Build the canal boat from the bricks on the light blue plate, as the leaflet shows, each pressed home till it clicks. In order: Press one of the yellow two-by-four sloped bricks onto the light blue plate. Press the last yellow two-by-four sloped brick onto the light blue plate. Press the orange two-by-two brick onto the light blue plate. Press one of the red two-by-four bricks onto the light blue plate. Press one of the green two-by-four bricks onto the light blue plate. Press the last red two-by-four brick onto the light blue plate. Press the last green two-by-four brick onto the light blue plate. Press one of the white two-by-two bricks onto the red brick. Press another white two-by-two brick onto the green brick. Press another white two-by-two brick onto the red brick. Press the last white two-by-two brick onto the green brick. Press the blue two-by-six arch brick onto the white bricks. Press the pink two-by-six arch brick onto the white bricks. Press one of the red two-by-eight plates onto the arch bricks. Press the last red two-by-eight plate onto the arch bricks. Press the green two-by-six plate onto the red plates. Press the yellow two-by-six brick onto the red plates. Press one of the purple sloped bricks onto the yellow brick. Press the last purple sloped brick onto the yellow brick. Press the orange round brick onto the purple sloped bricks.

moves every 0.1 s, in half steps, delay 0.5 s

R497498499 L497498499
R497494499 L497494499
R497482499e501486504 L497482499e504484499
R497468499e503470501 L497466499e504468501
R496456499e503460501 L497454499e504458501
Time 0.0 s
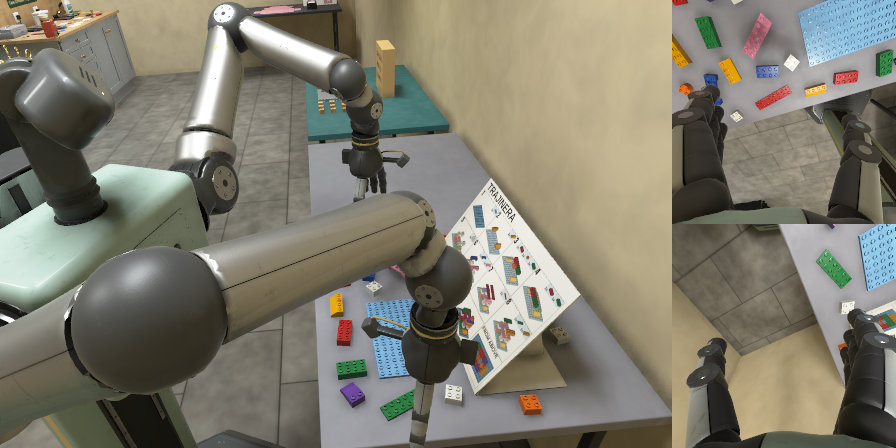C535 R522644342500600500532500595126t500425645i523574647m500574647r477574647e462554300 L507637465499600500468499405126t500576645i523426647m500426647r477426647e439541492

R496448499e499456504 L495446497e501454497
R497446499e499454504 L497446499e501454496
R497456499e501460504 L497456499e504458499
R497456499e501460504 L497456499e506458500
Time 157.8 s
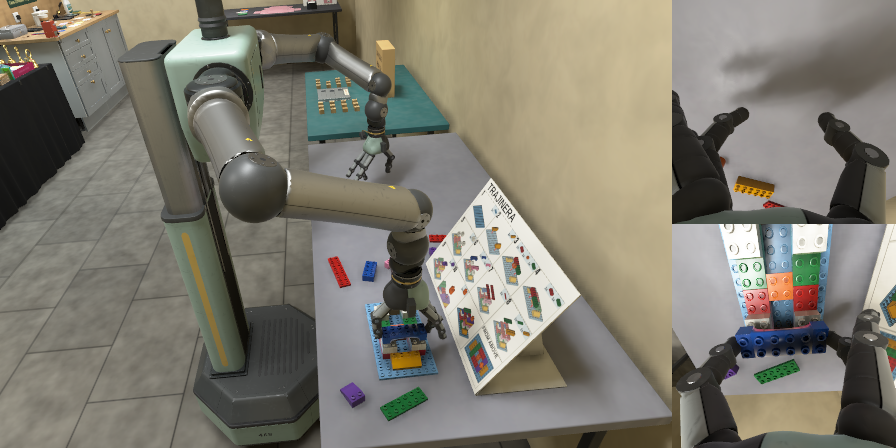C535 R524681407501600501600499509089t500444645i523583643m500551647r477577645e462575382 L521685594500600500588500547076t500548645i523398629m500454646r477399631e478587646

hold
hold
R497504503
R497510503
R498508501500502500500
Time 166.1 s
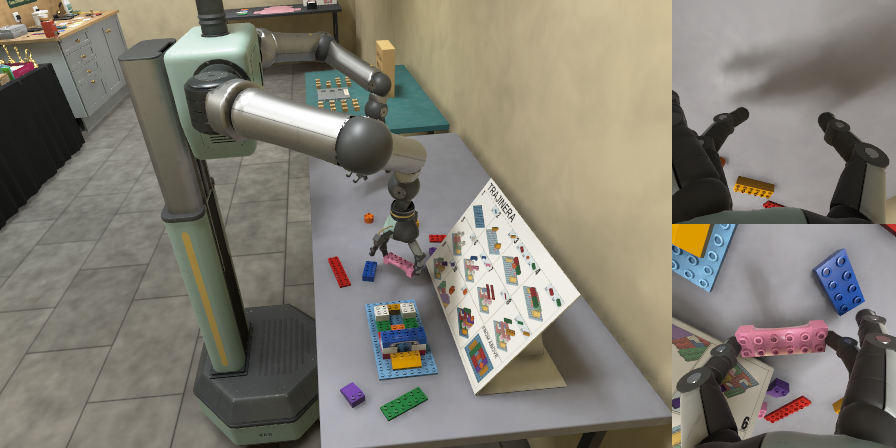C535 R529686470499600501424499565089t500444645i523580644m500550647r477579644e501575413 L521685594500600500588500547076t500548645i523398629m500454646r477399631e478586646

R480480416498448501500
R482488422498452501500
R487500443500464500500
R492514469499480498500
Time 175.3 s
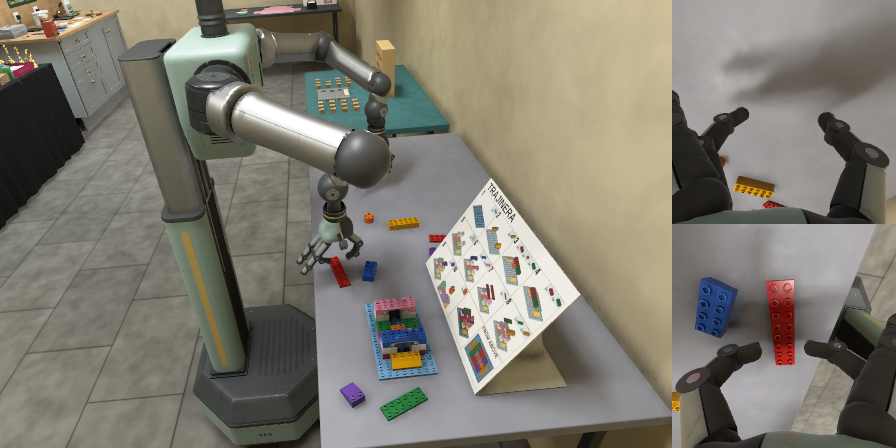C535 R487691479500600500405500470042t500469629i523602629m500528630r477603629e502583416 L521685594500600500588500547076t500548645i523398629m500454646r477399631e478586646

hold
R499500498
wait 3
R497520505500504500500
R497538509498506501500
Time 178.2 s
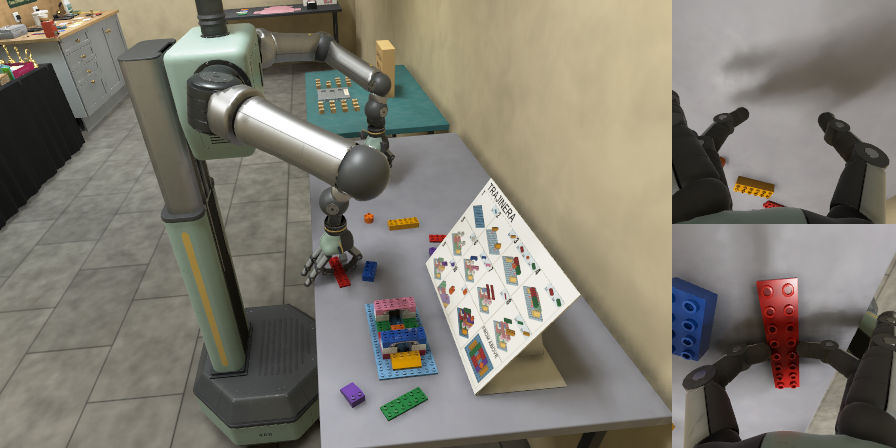C535 R487701480500600500404500472025t500477628i523594637m500520629r477592637e502591419 L521685594500600500588500547076t500548645i523398629m500454646r477399631e478586646

R516444473500502500500i500496502r500494503
R538438443499506498500t500515492m500479489
R556442420500508500500t500514492i500496502m500480489e446438419
R566448406500510500500i500496502m500481490e434440415
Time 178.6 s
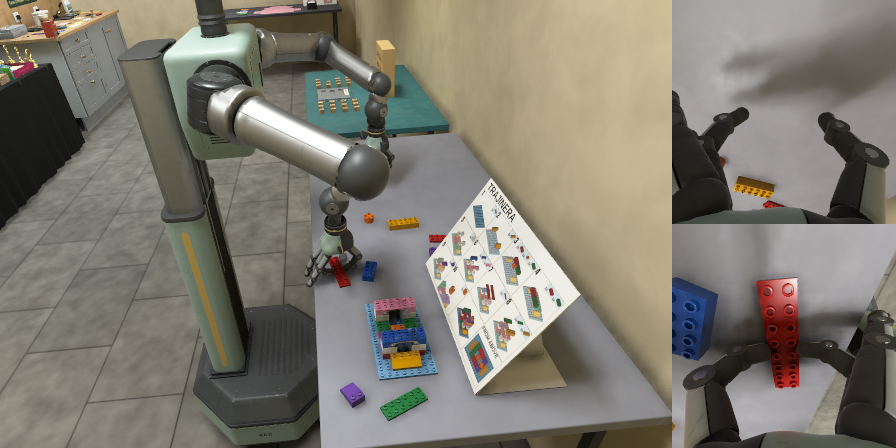C535 R487700480500600500404500472025t500477629i523589640m500520630r477583642e502590418 L521685594500600500588500547076t500548645i523398629m500454646r477399631e478586646

R568452401500510500500t500513493i500496502e429452427
R568458401500508500500i500496502m500482491e431466439
R572464400500508500500t500512493e442474454
R573474398498510501500i500497501
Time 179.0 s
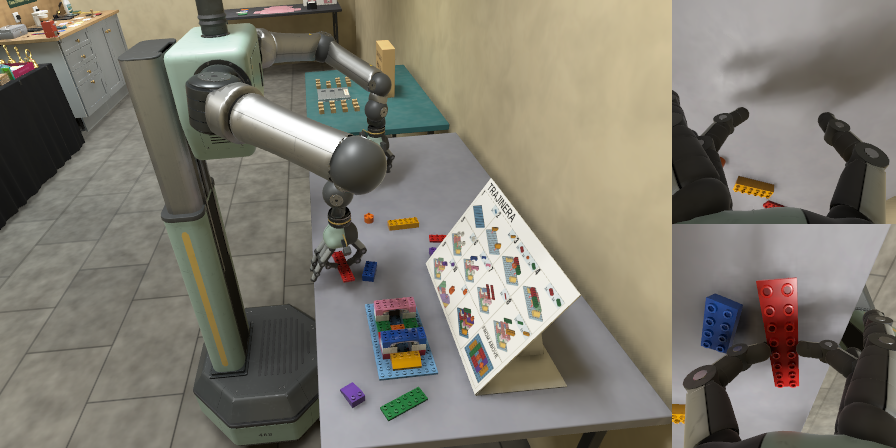C535 R493690472500600499403500475025t500477629i523585642m500520630r477578645e495579406 L521685594500600500588500547076t500548645i523398629m500454646r477399631e478586646

R573482398497512499500
R570486401499510498500m500483491
R559492413500508500500i500499500
R547498434497506499500
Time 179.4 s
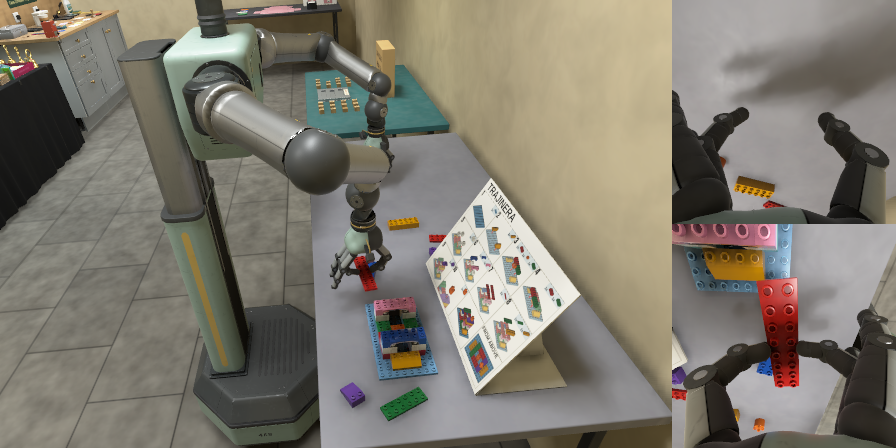C535 R509680450500600500402500482025t500478629i523581644m500520630r477577645e480571392 L521685594500600500588500547076t500548645i523398629m500454646r477399631e478586646

R528512459497504499500
R513526481
R501528496
hold
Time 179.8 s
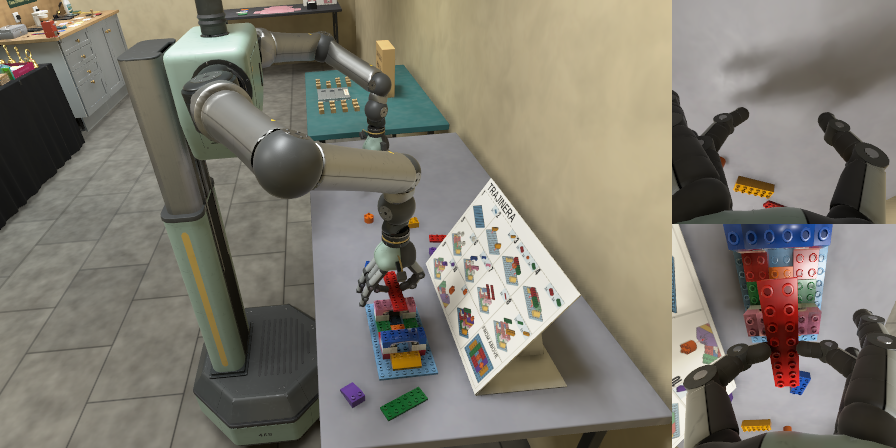C535 R524676428500600500401500489025t500478629i523578645m500520630r477577645e474570388 L521685594500600500588500547076t500548645i523398629m500454646r477399631e478586646

hold
hold
hold
hold
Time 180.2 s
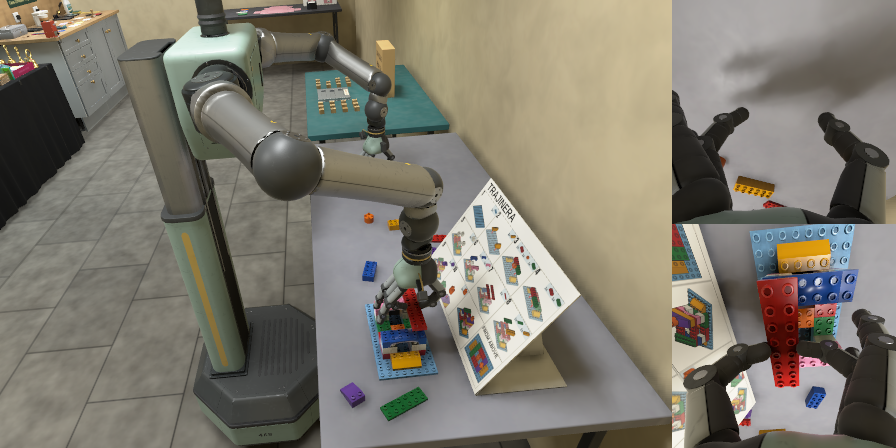C535 R530680420499600500400499492025t500478629i523577645m500520630r477577645e475571389 L521685594500600500588500547076t500548645i523398629m500454646r477399631e478586646

R499498503
hold
hold
hold
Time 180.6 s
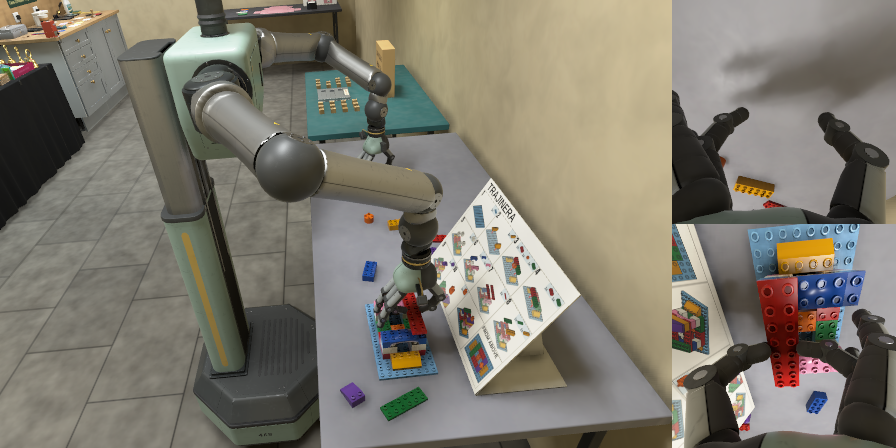C535 R530681420500600499400500492025t500478629i523577645m500520630r477577645e475571389 L521685594500600500588500547076t500548645i523398629m500454646r477399631e478586646

R499502503
R499506503
R498506501
R498504501
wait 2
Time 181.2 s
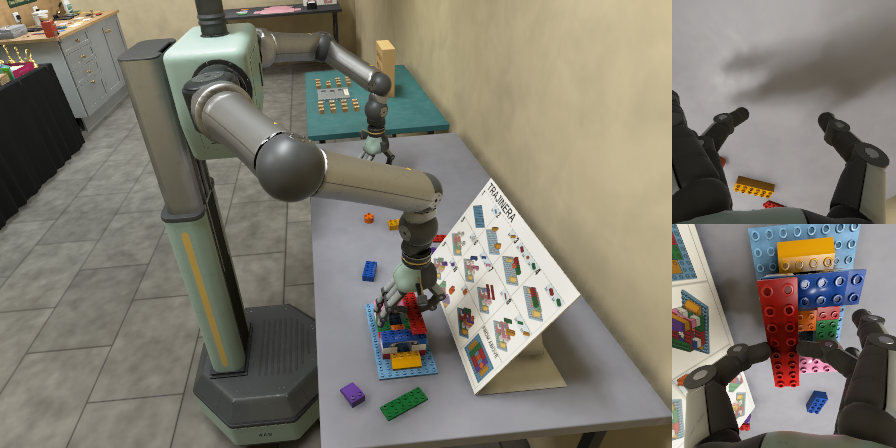C535 R530681420500600499400500492025t500478629i523577645m500520630r477577645e476571389 L521685594500600500588500547076t500548645i523398629m500454646r477399631e478586646

hold
R498502501
R497504499
R497504499
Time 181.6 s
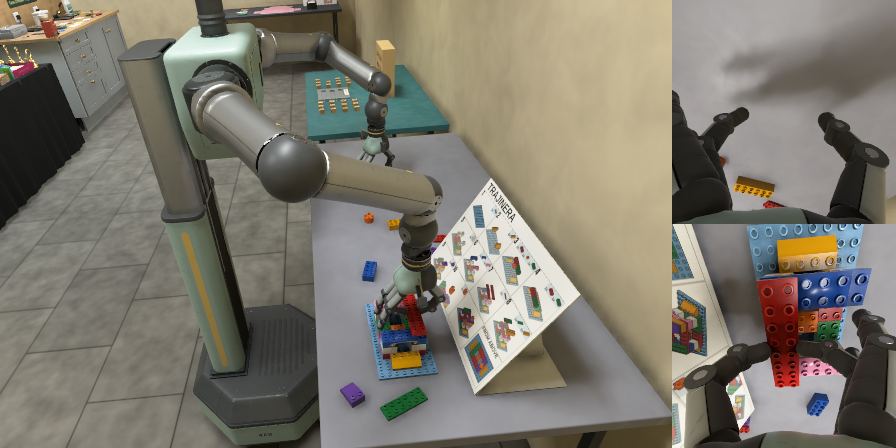C535 R530683421500600499400500492025t500478629i523577645m500520630r477577645e476572389 L521685594500600500588500547076t500548645i523398629m500454646r477399631e478586646

R496506501
R494512502
R492516501e510502505
R492518501t500513493m500481491
Rt500515492m500478490
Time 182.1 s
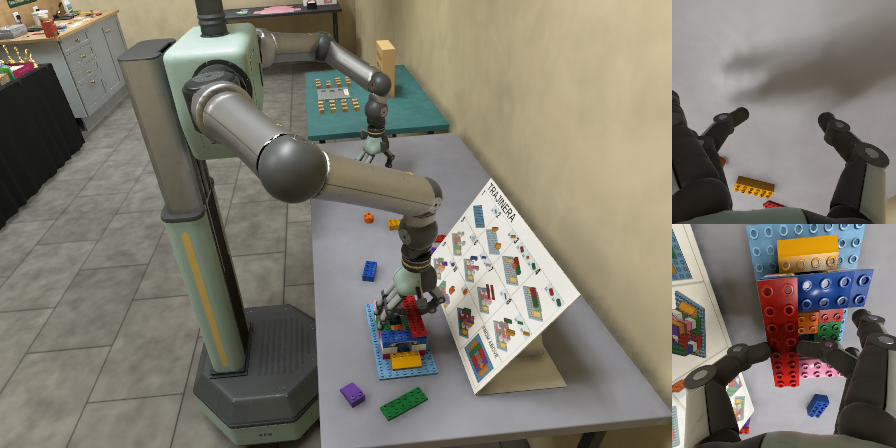C535 R530684420500600499400500492025t500478629i523577645m500520630r477577645e476572389 L521685594500600500588500547076t500548645i523398629m500454646r477399631e478586646

Rm500476487
Rt500516492
Rt500512495m500481491
R494508502t500504499m500493498
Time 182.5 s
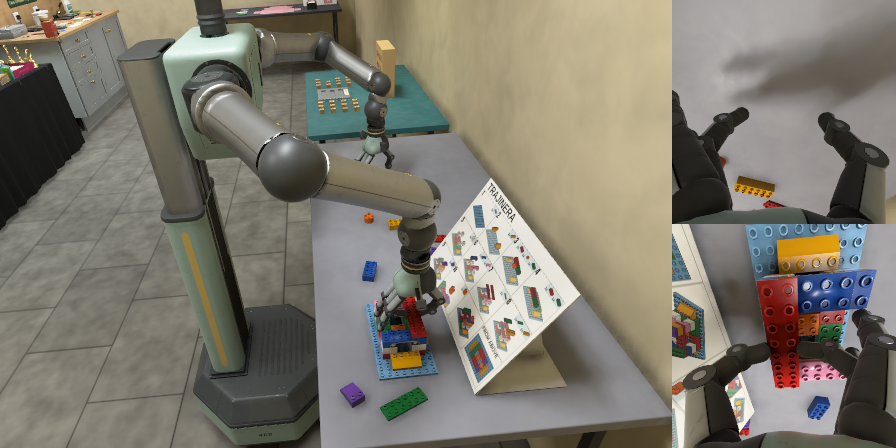C535 R530685420501600499400501492026t500477628i523577645m500520629r477577645e476572389 L521685594500600500588500547076t500548645i523398629m500454646r477399631e478586646

R496502501t500499500m500500501
R499498503
R499496503t500499500m500501500
R499494503t500498500m500502500
Rt500496500i500502499m500504500r500502499
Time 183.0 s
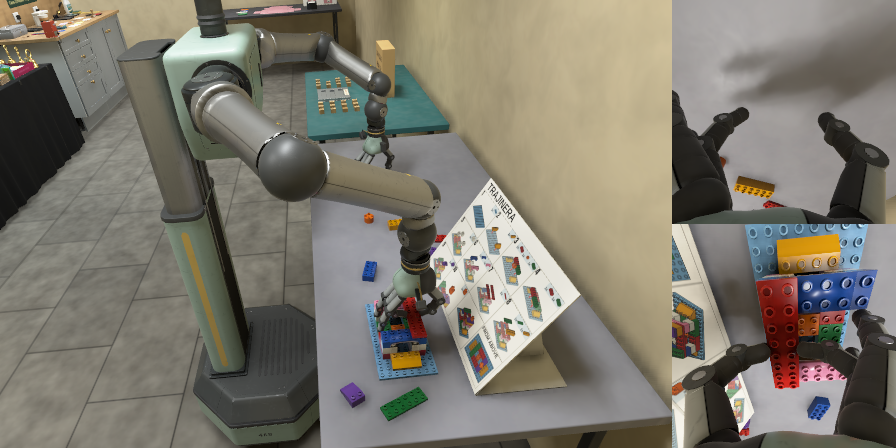C535 R530685420501600499400500492026t500477628i523577645m500520629r477577645e476572389 L521685594500600500588500547076t500548645i523398629m500454646r477399631e478586645

R498494501t500495501i500511495m500506501r500510495
Ri500517491r500514492
R498496501m500504501r500514492
R498496501i500513491r500513491
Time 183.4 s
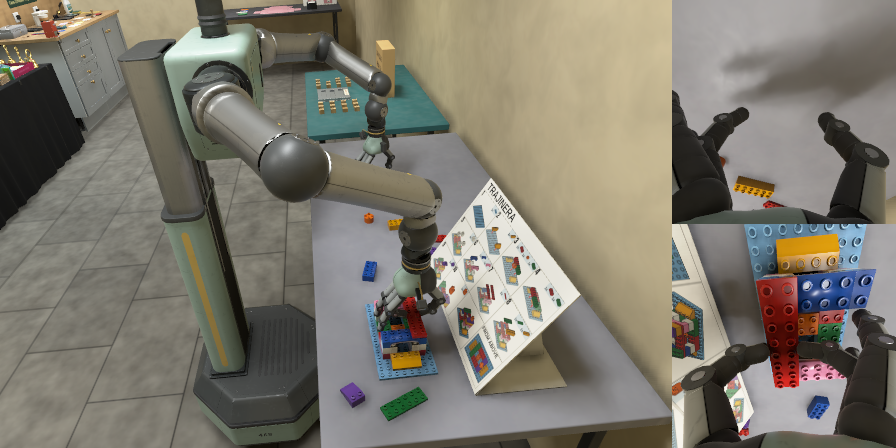C535 R530684421500600499400500492027t500476628i523577645m500521629r477577645e477572390 L521685594500600500588500547076t500548645i523398629m500454646r477399631e478586646

Ri500510492r500511492
Rr500508493
Ri500503497r500505496
Ri500504497
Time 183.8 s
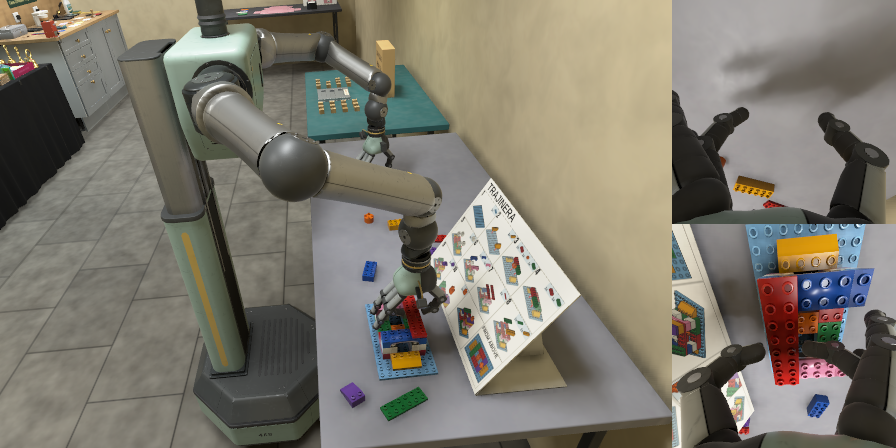C535 R530684421500600499400500492037t500472629i523592638m500526630r477590639e476572389 L521685594500600500588500547076t500548645i523398629m500454646r477399631e478586646

R498496501t500503500i500503497m500499500r500502499
R498486501t500506500m500495500
R498478501502500499500t500509500m500492500
R497482499t500511500m500490500
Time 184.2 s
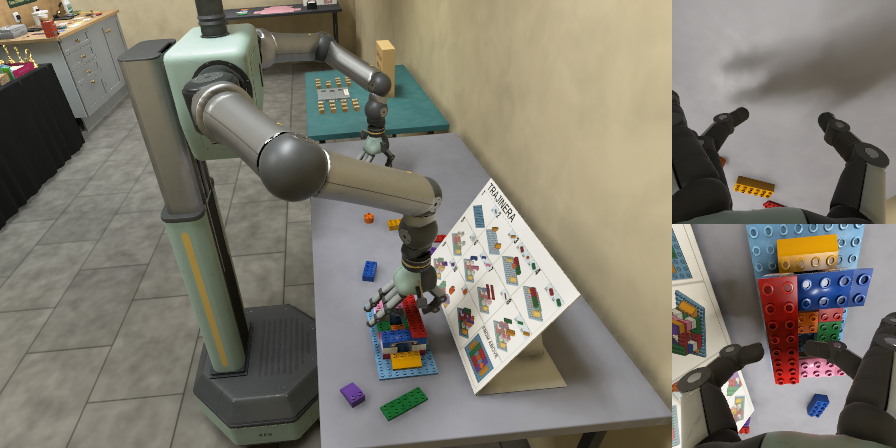C535 R530683421500600499400500492039t500471629i523599632m500527630r477601630e476571389 L521685594500600500588500547076t500548645i523398629m500454646r477399631e478586646

Rt500509500m500490500
Rt500507500m500496500
R499500503t500499500m500496501
Rt500500499
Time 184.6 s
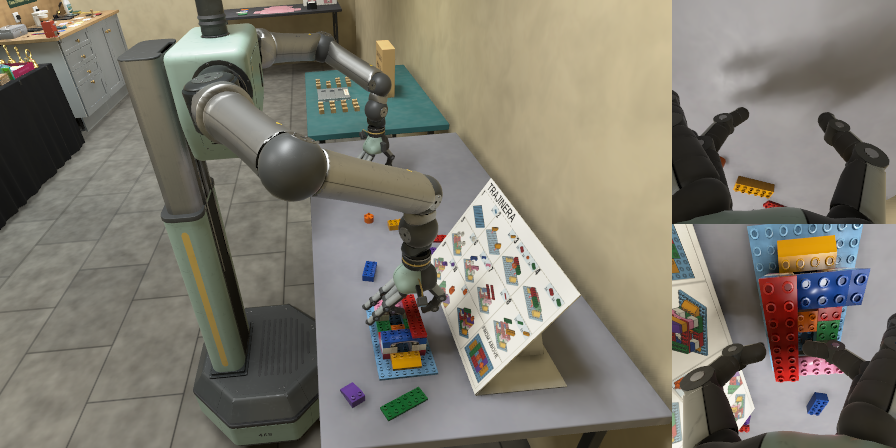C535 R530681420500600500400500492030t500475629i523602630m500523630r477602630e475571389 L521685594500600500588500547076t500548645i523398629m500454646r477399631e478586646

R496500501t500502499
Rt500503498i500499501m500494497r500500499
R498500501t500501500i500501500m500499499r500501499
R498502501t500501500m500498499
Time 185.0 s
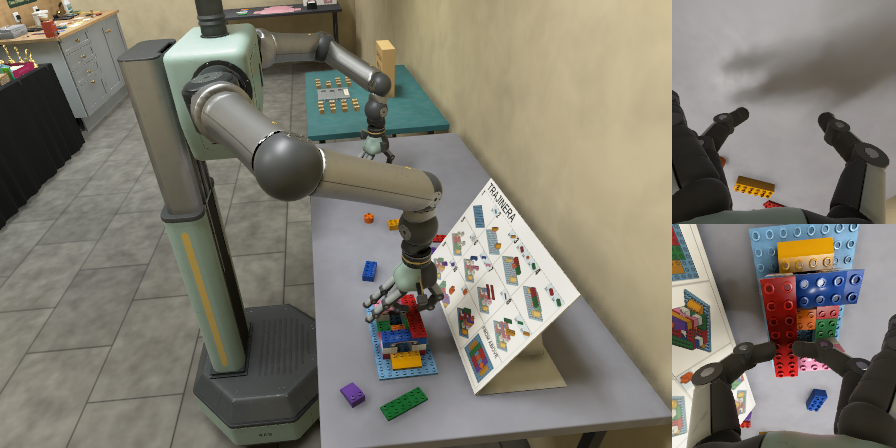C535 R530680420500600500400500492014t500483629i523602629m500516630r477601630e475571389 L521685594500600500588500547076t500548645i523398629m500454646r477399631e478586646

R498508501t500501501m500502501
R494516500r500504497
R491522499
R489524497r500502498
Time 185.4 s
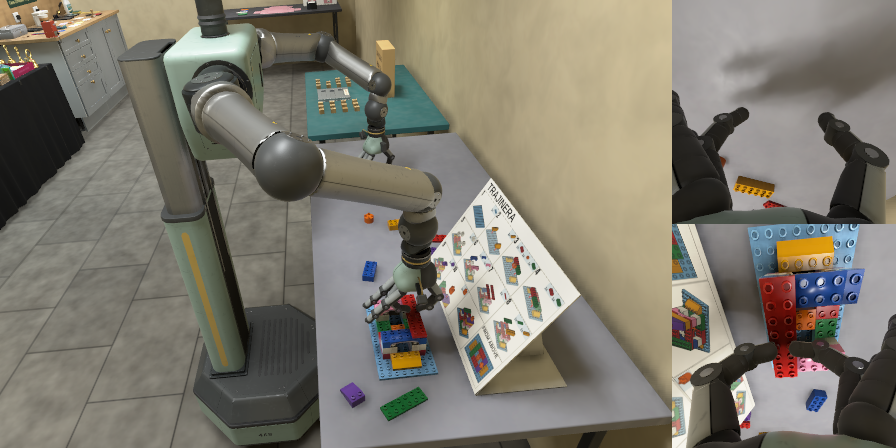C535 R530681420500600500400500492009t500484628i523603629m500511630r477600632e475571389 L521685594500600500588500547076t500548645i523398629m500454646r477399631e478586646

R486528496
R486528496t500499501i500501499m500500501r500499501
R488522496t500501501i500499501m500496500r500495504e501514502
R492510496t500504500i500496504m500492498r500494505e505512503
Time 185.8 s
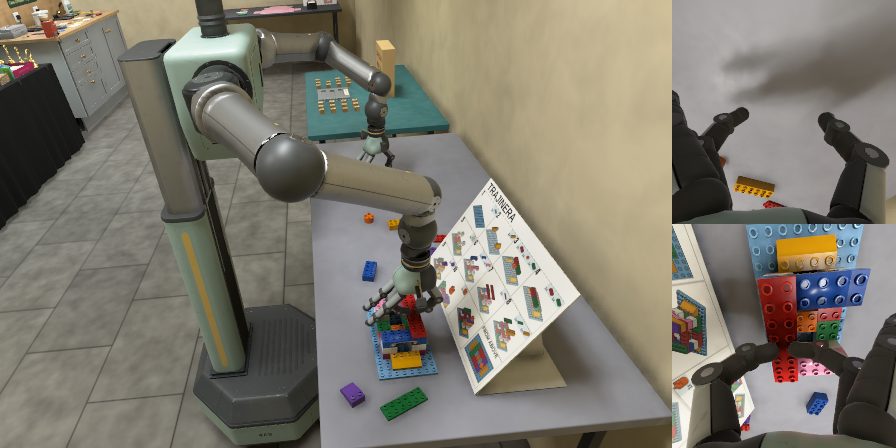C535 R530683420501600500400501492008t500486627i523601630m500512629r477602630e475572389 L521685594500600500588500547076t500548645i523398629m500454646r477399631e478586646

R497496499t500506500i500495504m500491497r500495504
R503482501t500503501i500498502m500497499r500499501
R503472501t500497503i500503497m500505503r500503498
R501478502t500494503i500506495m500510505r500505496
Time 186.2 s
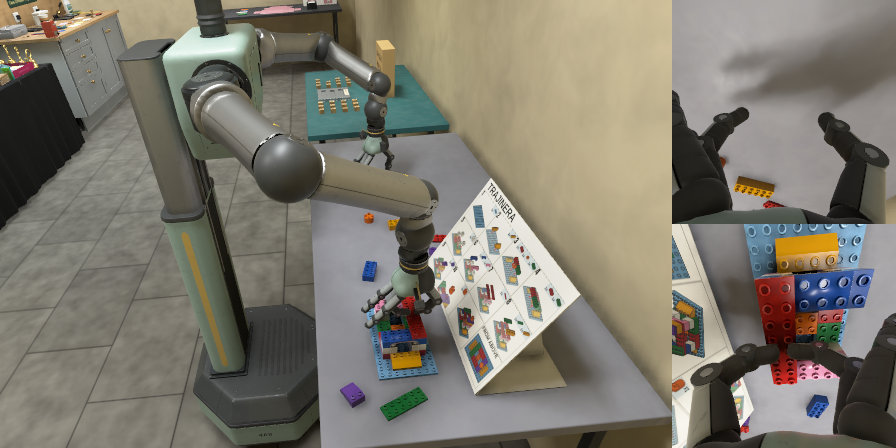C535 R529684420501600500400502491006t500487625i523601631m500510626r477601630e475573388 L521685594500600500588500547076t500548645i523398629m500454646r477399631e478586645

Rt500494503
Rr500502498
hold
hold
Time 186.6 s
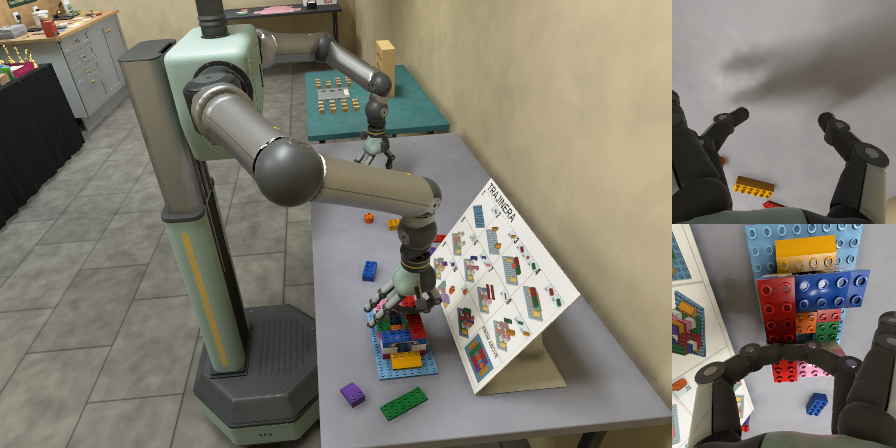C535 R530682420500600500400500492000t500490626i523598634m500506626r477599633e474572388 L521685593500600500588500547076t500548645i523398629m500454646r477399631e478586646

Rr500502498
R498490507500504500500t500497500m500503500
R499476517500510500500t500494500m500506500r500503497
R502474537500522500500t500491500m500509500
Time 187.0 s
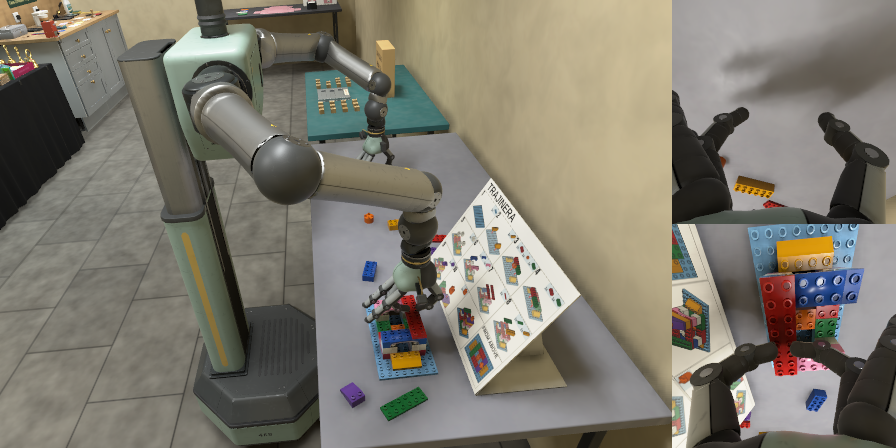C535 R530680420500600500400500492012t500484629i523603629m500514630r477601631e474572388 L521685594500600500588500547076t500548645i523398629m500454646r477399631e478586646

R503484565500538500500t500488501m500511500
R504494587500550500500t500490500m500509500
R504500594498554501500m500506500
R504506600498556501500
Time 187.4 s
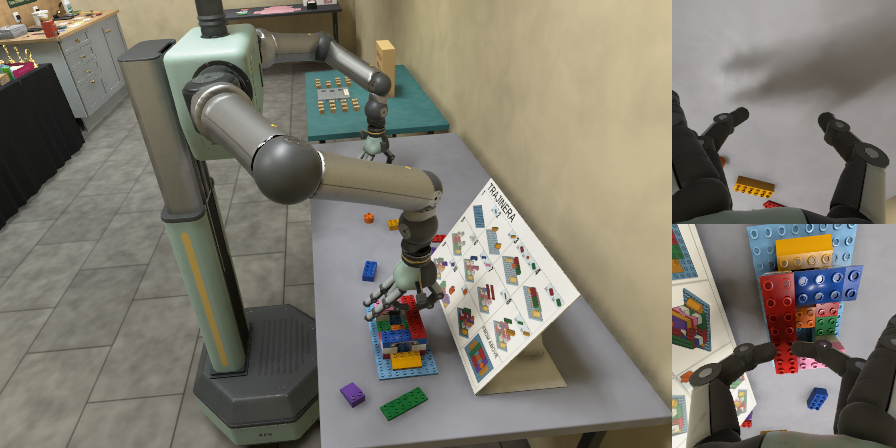C535 R530678422500600500400500495017t500482629i523603629m500517630r477601631e474571388 L521685594500600500588500547076t500548645i523398629m500454646r477399631e478586646

R504508602500556500500e565510556
R503510602502554499500
R505508604502552499500
R503510604500552500500
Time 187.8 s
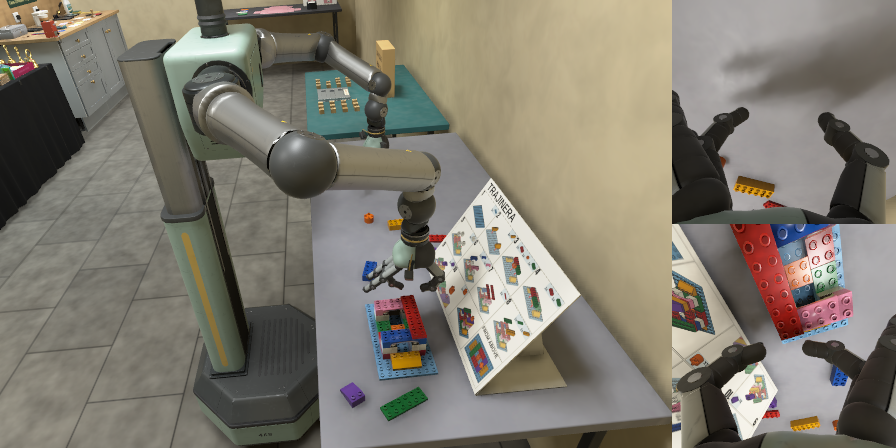C535 R531677438500600500404500528039t500471629i523603629m500528630r477600631e483572394 L521685594500600500588500547076t500548645i523398629m500454646r477399631e478586646

R505510604500550500500
R508510605500548500500e552520580
R510508606500548500500e551518589
R516508604499544498500e543522591
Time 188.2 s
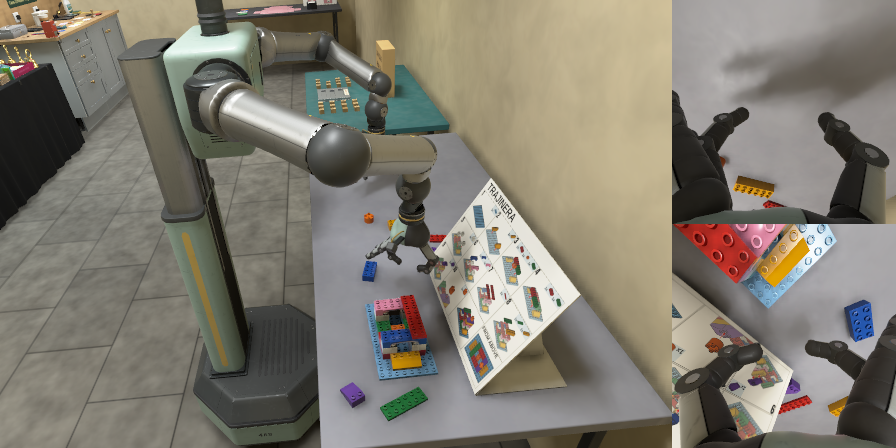C535 R533679461500600500423500564042t500469629i523603629m500529630r477600631e496575406 L521685594500600500588500547076t500548645i523398629m500454646r477399631e478585645

R524510604499542498500e539520599
R540510601502542499500
R557510595502540499500
R574510576500538500500
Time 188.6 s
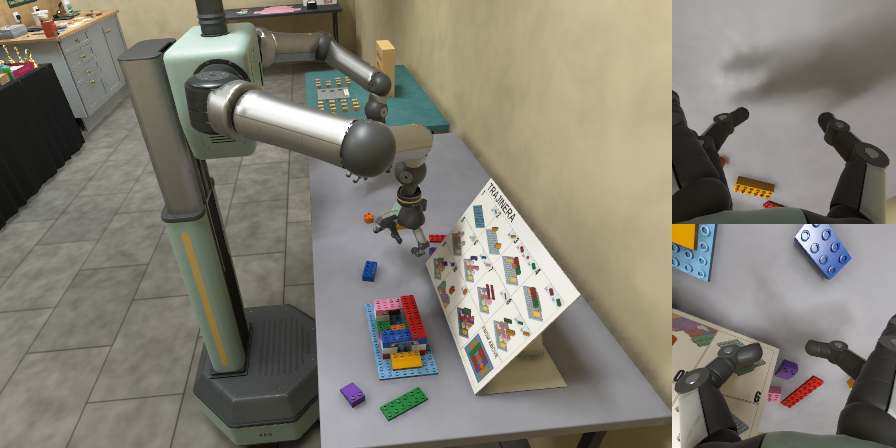C535 R535681484500600500452500588042t500469629i523603629m500529630r477600631e507580424 L521685594500600500588500547076t500548645i523398629m500454646r477399631e478586646

R592508554500536500500
R597510527501530497500
R595514506501526497500
R576518494499520498500e494506589
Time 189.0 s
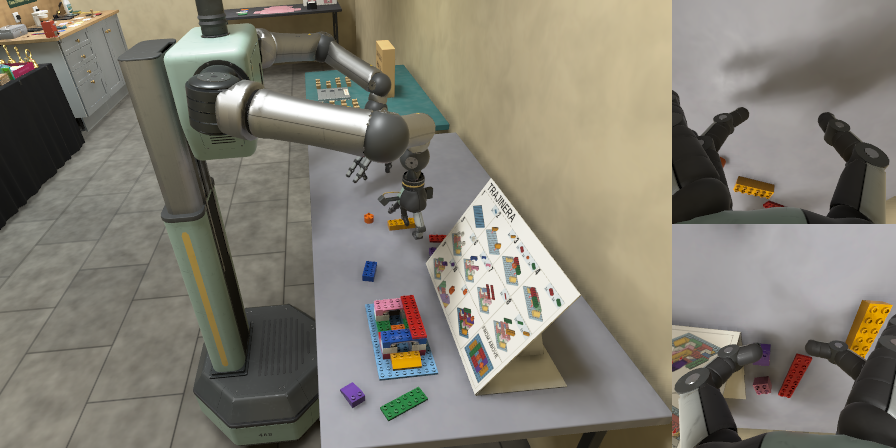C535 R544684506500600500481500598042t500469629i523603629m500529630r477600631e515584445 L521685594500600500588500547076t500548645i523398629m500454646r477399631e478586646

R546522493499512498500e490506571
R523518494
R504508494
hold
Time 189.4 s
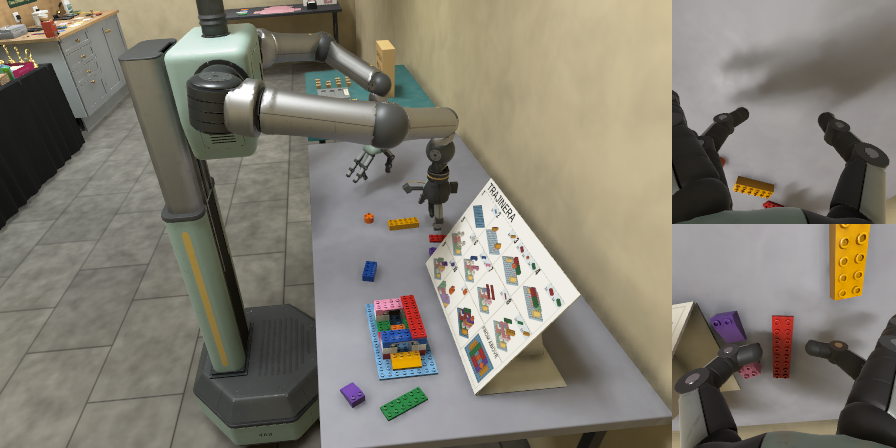C535 R566687514499600500507500600042t500469629i523603629m500529630r477600631e516587467 L521685594500600500588500547076t500548645i523398629m500454646r477399631e478586646

hold
hold
hold
R497498497
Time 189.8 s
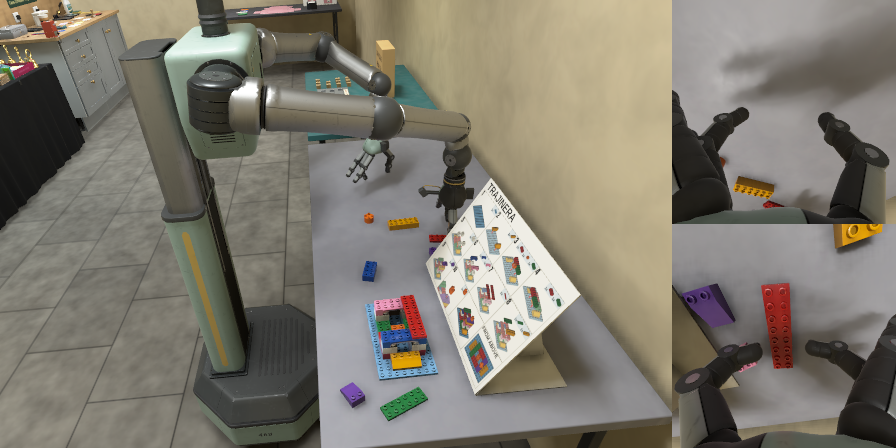C535 R571691514499600500510500599042t500469629i523603629m500529630r477600631e515588476 L521685594500600500588500547076t500548645i523398629m500454646r477399631e478586646

R496500493
hold
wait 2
R495516497502502499500
R494534496
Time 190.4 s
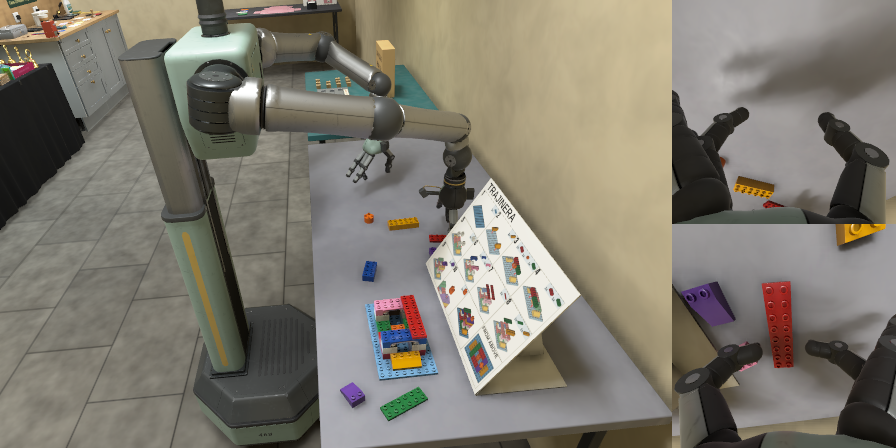C535 R571691514500600500510500599042t500469629i523603629m500529630r477600631e515588476 L521685594500600500588500547076t500548645i523398629m500454646r477399631e478586646

R496540493
R497532497
R497524497
R497516497
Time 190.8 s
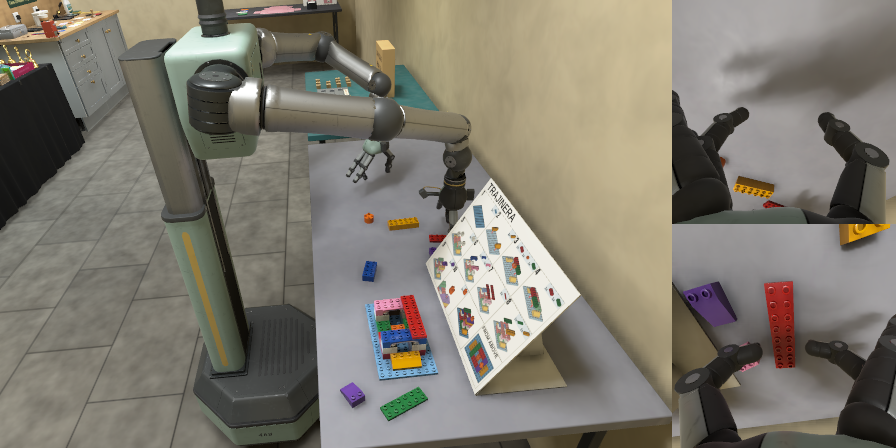C535 R571691513500600500510500599042t500469629i523603629m500529630r477600631e515589475 L521685594500600500588500547076t500548645i523398629m500454646r477399631e478586646

R495508497
hold
hold
Rt500504500m500498500r500502498
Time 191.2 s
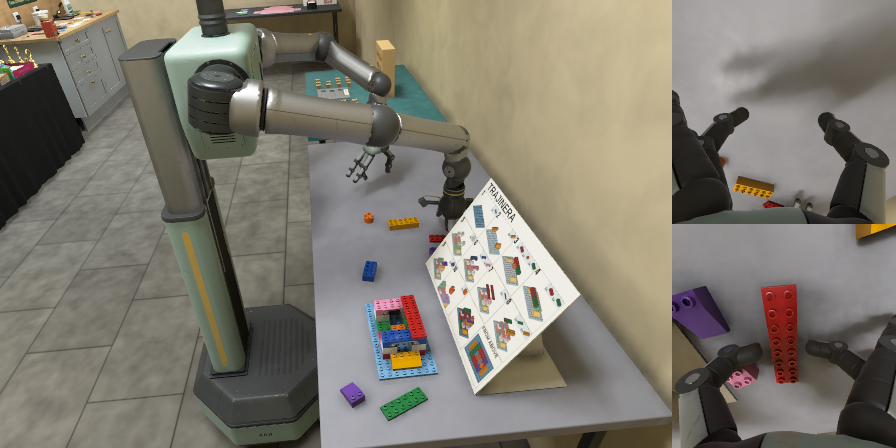C535 R571700513500600500511500599042t500469629i523603629m500529630r477600631e513595480 L521685594500600500588500547076t500548645i523398629m500454646r477399631e478586646

Rt500508500m500495500
Rt500507500m500492500
Rt500504500m500495500
Rt500502500m500495500
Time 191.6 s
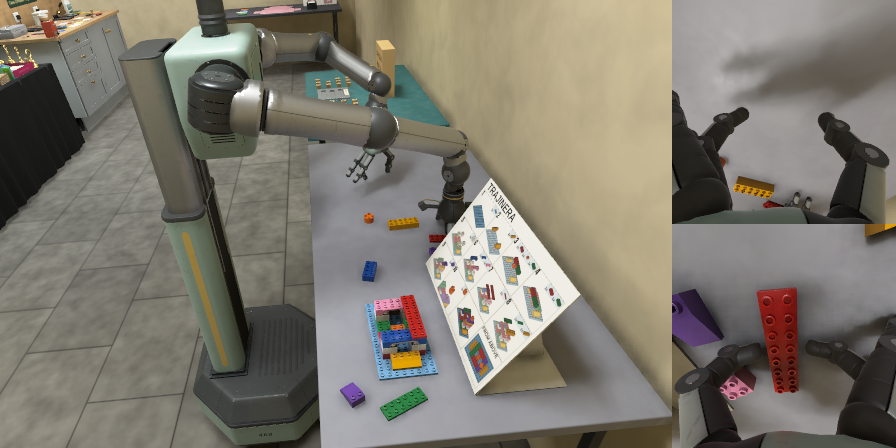C535 R571701513500600500511500599042t500469629i523603629m500529630r477600631e512596481 L521685594500600500588500547076t500548645i523398629m500454646r477399631e478586646

Rm500495500
Rt500497500m500499500
Rt500503498i500498501m500491496r500501499
Rt500502498i500497503m500494497r500499500
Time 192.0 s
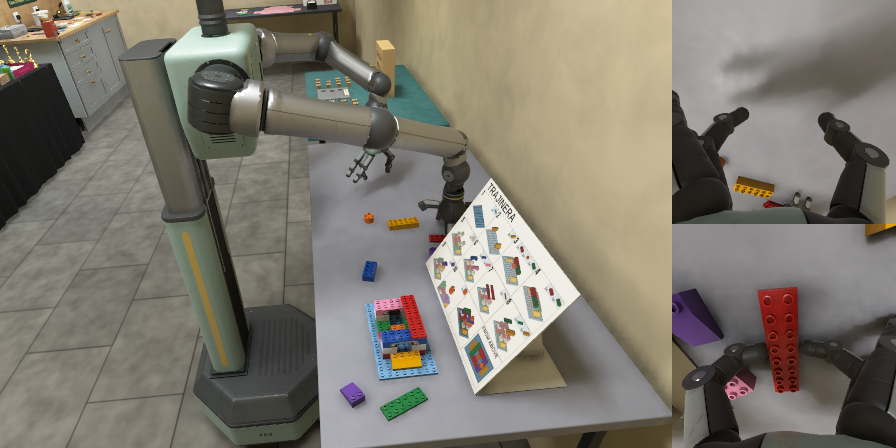C535 R571701513500600500511500599029t500476629i523603629m500523630r477600632e512596481 L521685594500600500588500547076t500548645i523398629m500454646r477399631e478586646

Rt500504499i500496503m500495499
Ri500495504
Ri500496503r500501499
hold
R495496497
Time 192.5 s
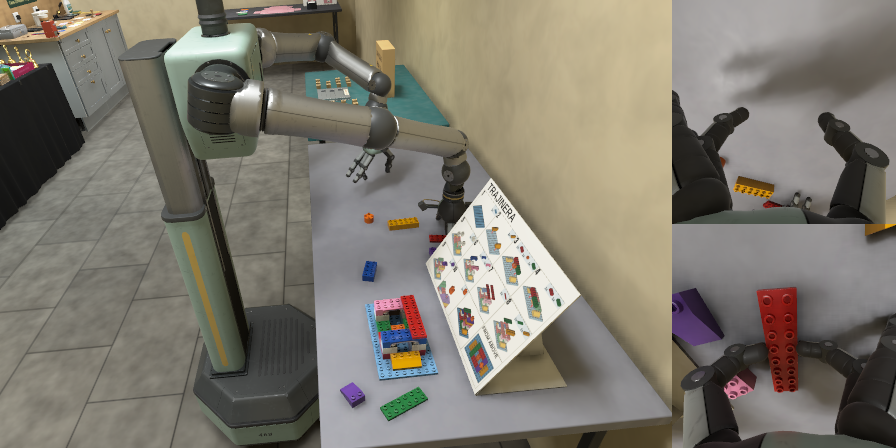C535 R571701513500600500511500599026t500475628i523601631m500519630r477599633e512596481 L521685594500600500588500547076t500548645i523398629m500454646r477399631e478586646

R491474497
R478450499500496500500t500505498m500495498
R453440499500484500500i500499501m500494497
R429440501500474500500t500506498i500498502m500493497r500502498
R408452491500468500500t500504499m500495498
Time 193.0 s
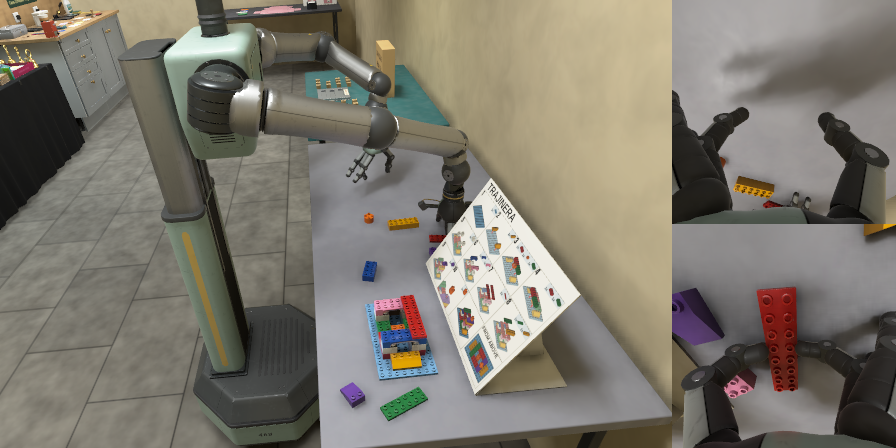C535 R571701513500600501511499599025t500476629i523597634m500519630r477597634e512595480 L521685594500600500588500547076t500548645i523398629m500454646r477399631e478586646

R394466479500462500500r500503497
R392480456501456502500i500501499
R404484433501454502500i500502498
R416488412499454503500
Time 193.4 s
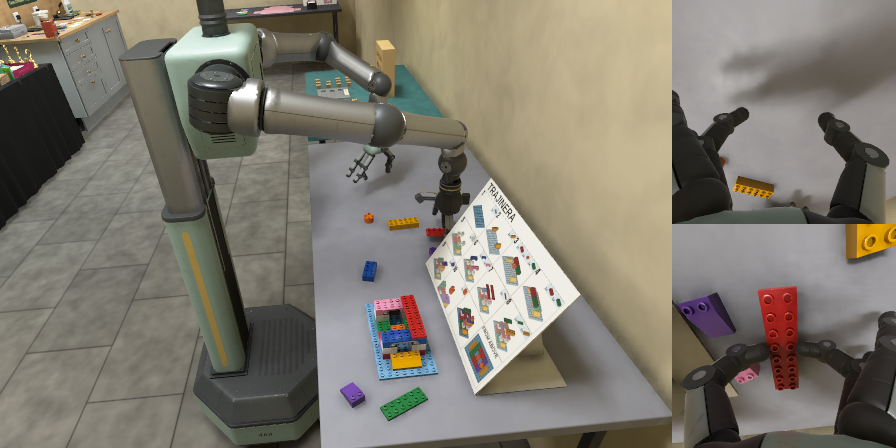C535 R564691513500600500503500600024t500477629i523596635m500519631r477595636e516587464 L521685594500600500588500547076t500548645i523398629m500454646r477399631e478586646

R432488403499454503500i500499501
R446488396501454502500e465474406
R456488388501454502500
R463488390501454502500i500500499
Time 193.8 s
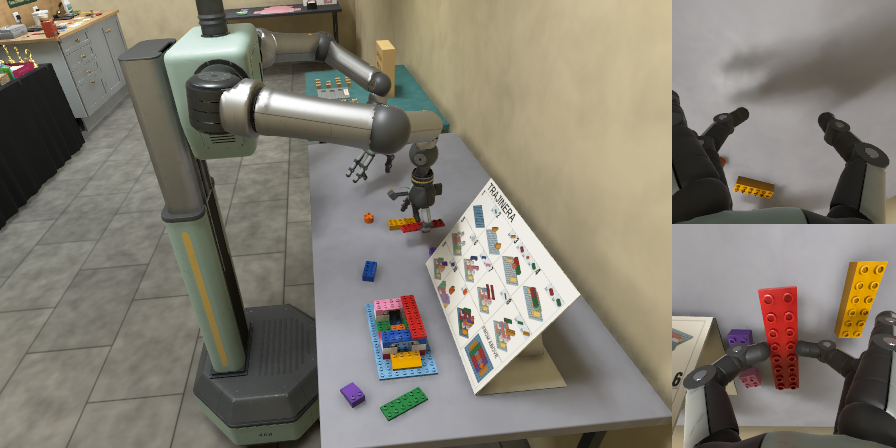C535 R543685506501600500474500597024t500477629i523595636m500519631r477593637e514583442 L521685594500600500588500547076t500548645i523398629m500454646r477399631e478586646

R467488389498452501500i500502498
R471486389498452501500i500500499
R471486387500452500500i500499501
R471488387500450500500r500504497
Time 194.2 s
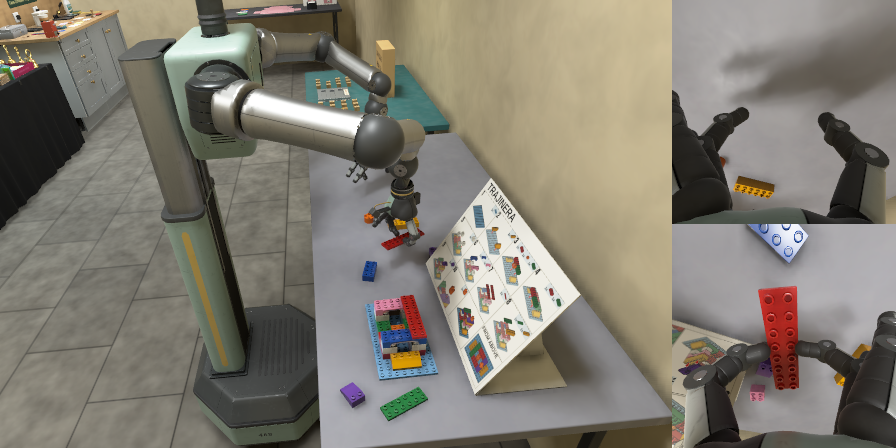C535 R530682485501600500442500582024t500477629i523595635m500519631r477593637e506578420 L521685594500600500588500547076t500548645i523398629m500454646r477399631e478586646

R473490387498450501500
R473490389498450501500i500499501
R477492392500450500500
R478496396500452500500
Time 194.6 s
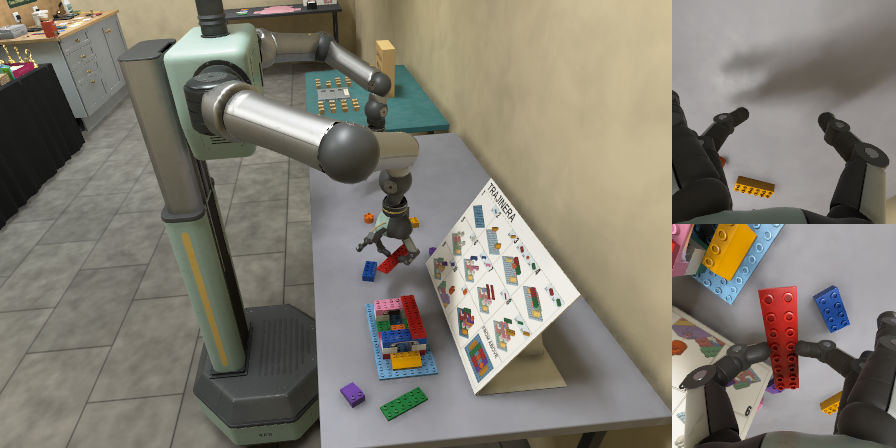C535 R523679461500600500417500556024t500477629i523595635m500519631r477593637e490574400 L521685594500600500588500547076t500548645i523398629m500454646r477399631e478586646

R481500405499456498500
R485510431497466499500
R491522461498480501500
R497518486498490501500
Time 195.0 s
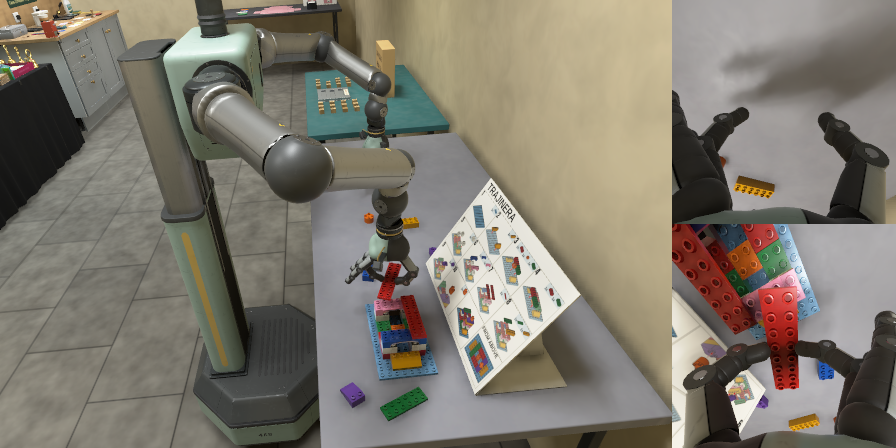C535 R517678436500600500403500522024t500477629i523594636m500519631r477596635e471573386 L521685594500600500588500547076t500548645i523398629m500454646r477399631e478586646

R499506498
hold
R496498501
hold
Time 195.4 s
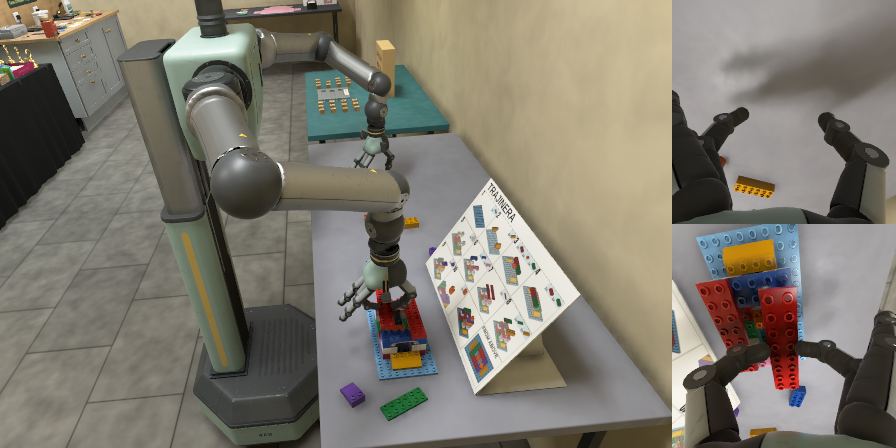C535 R514679418501600500400501494024t500477629i523594636m500519631r477596635e460574381 L521685593500600500588500547076t500548645i523398629m500454646r477399631e478586646

hold
hold
R499498504
hold
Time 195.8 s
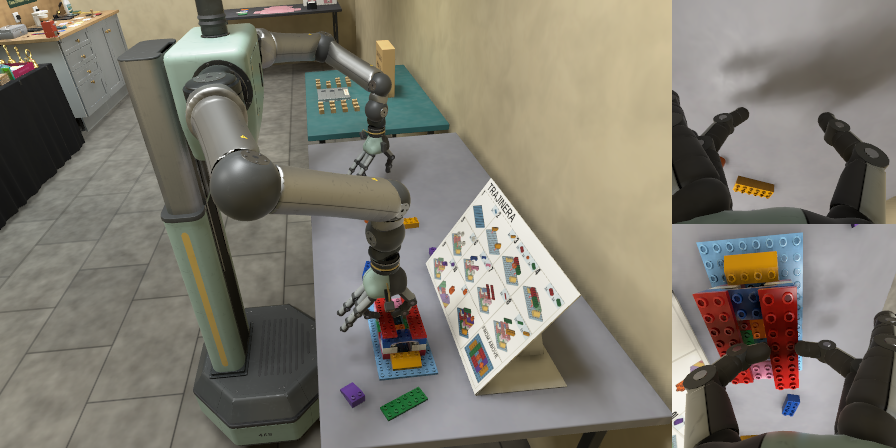C535 R514681417500600499400500491024t500477629i523594636m500519631r477596635e460574381 L521685594500600500588500547076t500548645i523398629m500454646r477399631e478586646

hold
hold
R499502503
R501504502500502500500
